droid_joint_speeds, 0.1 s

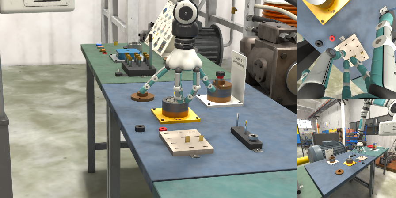R joints 28 50 113 1 17 71, 456 -209 128, 0 1 -100, -19 -98 -1, 18, tips 0 -16 146, 107 -35 134, 10 14 147, -10 14 147, -113 -36 129. Torso joints 913. Base. Camera -222 -1446 542, 40 87 -29, 91 -41 2

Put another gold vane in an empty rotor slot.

[0.39, 0.42, -0.36, 0.00, -0.05, -0.39, 0.89, 0.000, 0.000, 0.000, 0.000, 0.000, 0.000, 0.000, 0.000, 0.000, 0.000, 0.000, 0.000, 0.000, 0.000, 0.000, 0.000, 0.000, 0.000, 0.00]
